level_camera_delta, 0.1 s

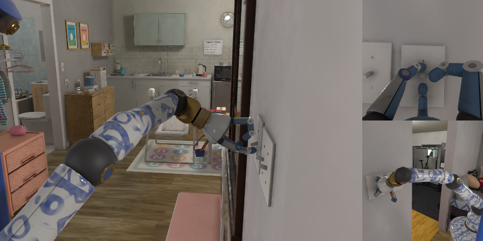R 198 284 810, 85 51 -12, 35 -41 84, 10, tips 0 0 147, 17 10 108, -16 10 108. Camera 1596, 0 24 97, 100 0 0

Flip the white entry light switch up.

R502488501500499499501t500500500i500500500m500500500
